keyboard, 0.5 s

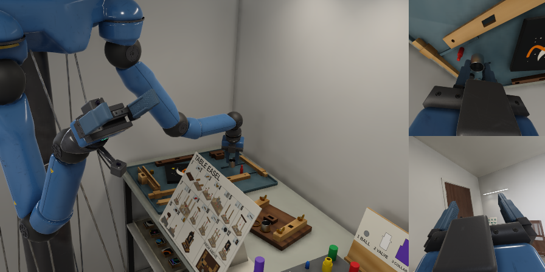R -119 243 681, 62 -59 -51, -64 0 -77, 94. L 155 865 1740, 4 96 26, -99 0 16, 30. Base. Camera 943, 1 40 92, 100 -3 0

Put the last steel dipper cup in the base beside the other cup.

L> r19 x30
